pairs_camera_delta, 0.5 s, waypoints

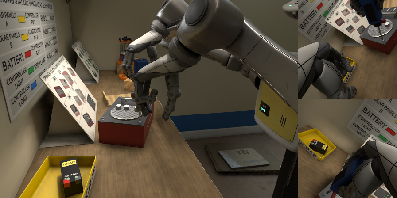R -26 -74 689, -2 94 34, -97 6 -23, 36, tips 14 23 134, 24 75 135, 7 75 135, -11 75 131. L 18 29 497, -2 93 36, 85 20 -48, 33, tips 15 -26 134, 26 -76 135, 7 -76 135, -11 -44 71. Base. Camera 1271, 2 -93 -36

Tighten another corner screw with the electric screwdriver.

R: position x=+0 y=+13 z=+5 rotation rx=-0.1 ry=+0.6 rz=-0.1 grip=-15 thumb thumb_x=+4 thumb_y=+44 thumb_z=-17 index index_x=-2 index_y=-25 index_z=-8 middle middle_x=-1 middle_y=-15 middle_z=-5 ring ring_x=+0 ring_y=-6 ring_z=-2 | L: position x=+1 y=+0 z=+0 grip=+1 thumb thumb_x=+0 thumb_y=+0 thumb_z=+0 index index_x=+0 index_y=+0 index_z=+0 middle middle_x=+0 middle_y=+0 middle_z=+0 ring ring_x=+0 ring_y=+0 ring_z=-1
